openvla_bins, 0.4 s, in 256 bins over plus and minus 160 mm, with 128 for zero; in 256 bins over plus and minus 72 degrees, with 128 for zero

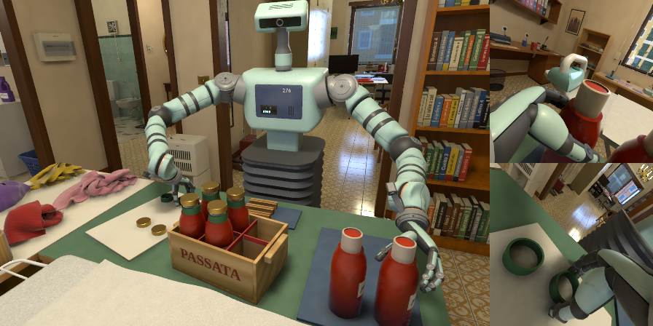R -226 135 1103, 3 94 35, 48 -32 81, 54, tips 12 6 104, 18 73 106, 3 72 106. L 298 203 569, -76 58 -28, -52 -29 80, 76, tips 13 5 104, 18 -84 105, 3 -84 105. Base. Camera 534, -3 -93 -36

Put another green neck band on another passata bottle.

127 129 128 128 128 128 170 128 128 128 128 128 128 129 128 128 128 128 128 128 128 128 242 128 128 128 128 128 128 128 128 128 128 128 128
